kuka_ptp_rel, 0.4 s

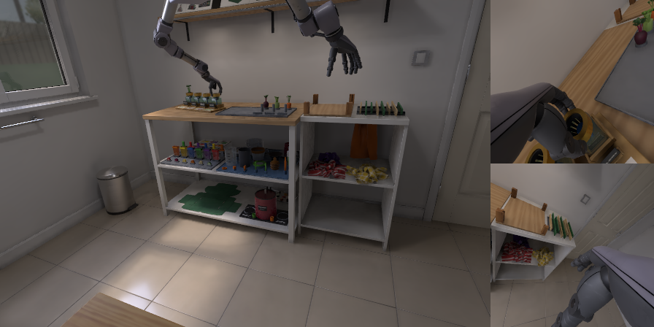R joints -42 68 107 27 -23 42, 354 -517 1131, 0 0 -100, 100 0 0, 96, tips 15 -12 123, 26 105 124, 5 106 125, -16 106 122, -40 102 103. L joints -26 36 84 30 -22 11, 301 524 974, 0 0 -100, -99 -16 0, 51, tips 15 -13 124, 24 -80 125, 5 -79 125, -12 -43 55, -28 -41 51. Torso joints 784. Base. Camera -549 -1259 1206, 48 80 -37, 85 -53 -6

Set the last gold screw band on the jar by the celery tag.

R: PTP_REL {A1 -0.13, A2 0.15, A3 -0.04, A4 -0.15, A5 0.13, A6 0.27}
L: PTP_REL {A1 5.16, A2 7.83, A3 -5.56, A4 46.67, A5 -11.29, A6 -58.99}
L: GRIP(36.6)
